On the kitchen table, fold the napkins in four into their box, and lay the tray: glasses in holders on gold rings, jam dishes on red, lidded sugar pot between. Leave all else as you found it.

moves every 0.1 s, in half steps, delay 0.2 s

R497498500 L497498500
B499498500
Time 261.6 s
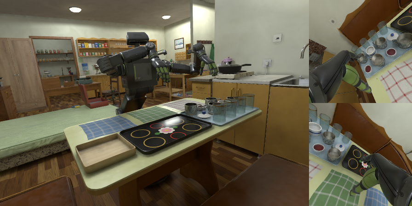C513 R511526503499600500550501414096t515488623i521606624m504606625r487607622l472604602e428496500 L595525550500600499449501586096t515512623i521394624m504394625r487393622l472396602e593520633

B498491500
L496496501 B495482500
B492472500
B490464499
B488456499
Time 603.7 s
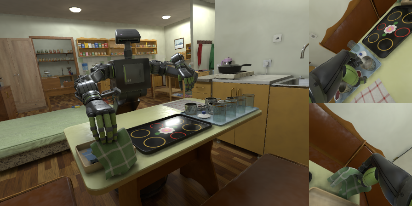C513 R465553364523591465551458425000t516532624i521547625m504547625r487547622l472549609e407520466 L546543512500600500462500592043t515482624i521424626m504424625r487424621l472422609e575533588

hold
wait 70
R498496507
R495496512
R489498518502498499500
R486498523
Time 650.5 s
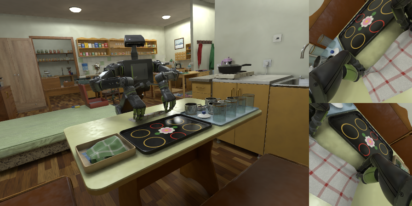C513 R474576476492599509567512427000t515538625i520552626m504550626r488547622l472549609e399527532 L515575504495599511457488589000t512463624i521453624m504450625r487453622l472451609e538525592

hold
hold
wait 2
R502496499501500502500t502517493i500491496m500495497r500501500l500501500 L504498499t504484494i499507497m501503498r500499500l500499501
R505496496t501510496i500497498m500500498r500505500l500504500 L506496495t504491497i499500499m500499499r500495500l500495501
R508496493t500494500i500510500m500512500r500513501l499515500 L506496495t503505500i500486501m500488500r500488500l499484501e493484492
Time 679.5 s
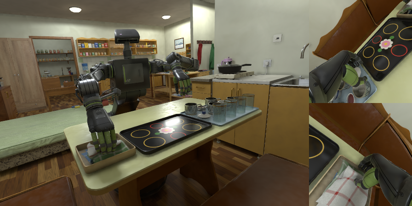C513 R455568382497600504556505418038t515520625i521573625m504573626r488574622l473576609e409518467 L534543482500600500465500594044t515482624i521424626m504424625r487423622l473421609e572508566

R497474505
R497470508
R496466511499500498500t500499500i500501500m500501500r500501500l500502500
R495462518496500498500e457494500
R490460528495500497500t500497500i500503500m500503500r500503500l500503500
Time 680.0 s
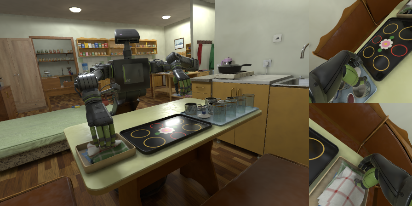C513 R454562382497600504556505418038t515520625i521573625m504573626r488574622l473576609e407517467 L534543482500600500465500594044t515482624i521424626m504424625r487423622l473421609e572508566

R486460542492500494500
R485460550491500492500t500496500i500504500m500504500r500504500l500503500
R485460556489500494500
R485462559491500492500t500497500i500503500m500503500r500504500l500503500
R485466561492500494500
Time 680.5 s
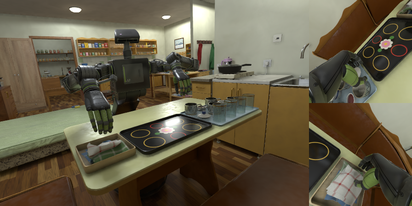C513 R451552393502600496557495418047t515516625i521578625m504578626r488578622l473580609e385518469 L534543482500600500465500594044t515482624i521424626m504424625r487423622l473421609e572508566

R485472564493500495500t501497500i500503500m500503500r500503500l500503500
R483480568496500495500
R481488570497500497500t500497500i500503500m500503500r500503500l500503500e442490527
R483490571497500497500r500502500
R483490571t500497500i500502500m500502500r500502500l500502500
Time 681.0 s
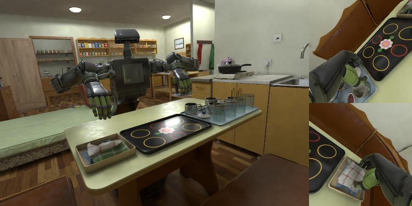C513 R447546409506599490556488418053t515513625i521581625m504581626r488582622l472584609e370518475 L534543482500600500465500594044t515482624i521424626m504424625r487423622l473421609e572508566

R485492564t500498500
R488492553500500500500i500501500m500502500r500501500l500501500
R493494538i500501500l500501500
R496496525500500500500
R498496513
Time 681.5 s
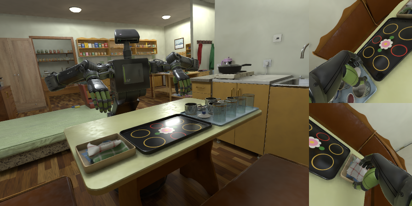C513 R443544425508599488556486418059t515510625i521583625m504584626r488584622l472586609e358516481 L534543482500600500465500594044t515482624i521424626m504424625r487423622l473421609e572508566

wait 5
R501496502
hold
hold
hold
Lt500501500i500498500
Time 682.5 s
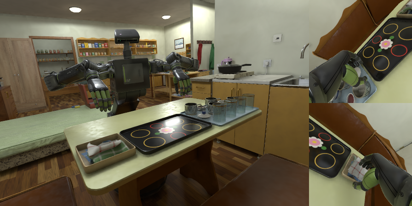C513 R442544427508599488556486418059t515510625i521584625m504585626r488584622l472587609e357515483 L534543482500600500465500594044t515482624i521424626m504424625r487423622l473421609e572508566

Lt500507501i500491501m500495500r500506498l500501500
Lt500518501i501481501m501485501r501522487l502516497
Lt500525500i502478500m502476501r502533467l505532484
Lt501522498i502481498m502476500r503528453l506537462
Li501489497r502514464l503521458
Lm501493499l501507472
hold
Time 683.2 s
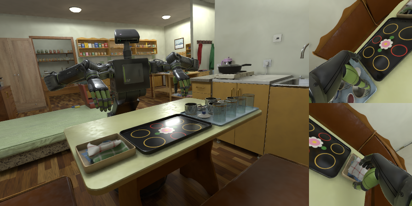C513 R442544427508599488556486418059t515510625i521584625m504585626r488584622l472587609e357515483 L534543482500600500465500594093t515507624i523399626m506400627r489458588l478455591e572508566

Lr500499495l501500495
L504500505
L507502508
L515506514t500499500i501497499m500501500
L524510521
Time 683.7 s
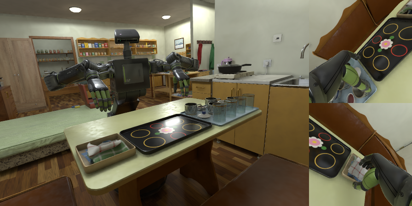C513 R442544427508599488556486418059t515510625i521584625m504585626r488584622l472587609e357515483 L535543482500600500465500594096t515512623i523398626m507394626r490460567l479461560e572508566

L535514531t499499501i501498500m500503500
L541518538
L544520541t500498501i500501500m500502500
L541524538i500501500
L536528532m500501499
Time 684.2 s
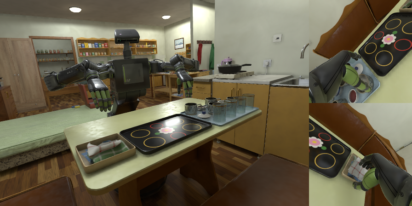C513 R442544427508599488556486418059t515510625i521584625m504585626r488584622l472587609e357515483 L542546488500600500465500594096t515511623i524397625m507396626r490460566l479461560e575510575

L531532526m500501500
L524532521
L516528518
L509522511
L507514508
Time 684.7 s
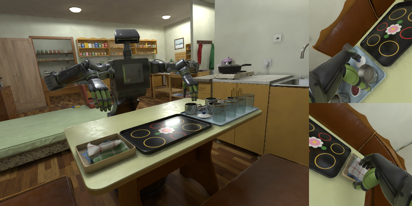C513 R442544427508599488556486418059t515510625i521584625m504585626r488584622l472587609e357515483 L551555496500600500465500594096t515509624i524398625m506397625r490460566l479461560e578514587

L504508505
hold
hold
hold
L500502503
